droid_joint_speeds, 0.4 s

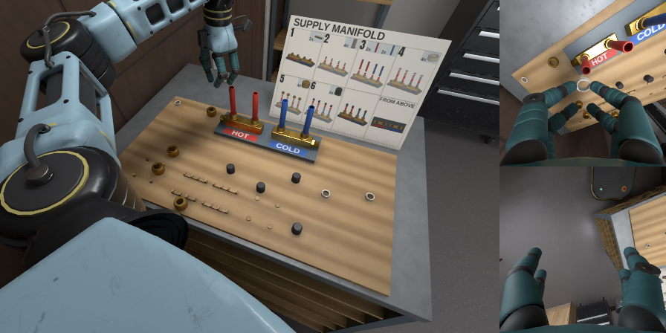R joints 150 54 -129 92 -58 102 120, 447 -320 360, 0 0 -100, 0 100 0, 112, tips 19 -66 131, 19 66 131, -19 66 131, -19 -66 131. L joints 89 74 -77 81 -93 106 -93, 456 492 202, -8 2 -100, -15 -99 0, 18, tips 18 18 131, 19 -16 130, -19 -14 129, -19 14 129. Torso joints 730. Base. Head 44 53. Camera 107 52 562, 43 42 -80, 69 -72 0

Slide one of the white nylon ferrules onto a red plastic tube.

[0.00, 0.00, 0.00, 0.00, 0.00, 0.00, 0.00, 0.00, 0.000, 0.000, 0.000, 0.000, 0.000, 0.000, 0.000, 0.000, 0.000, 0.000, 0.000, 0.000, -0.01, -0.01, -0.01, 0.00, 0.00, -0.02, 0.00, 0.97, 0.000, 0.000, 0.000, 0.000, 0.000, 0.000, 0.000, 0.000, 0.000, 0.000, 0.000, 0.000, 0.000, 0.000, 0.000, 0.000, 0.00, 0.00]
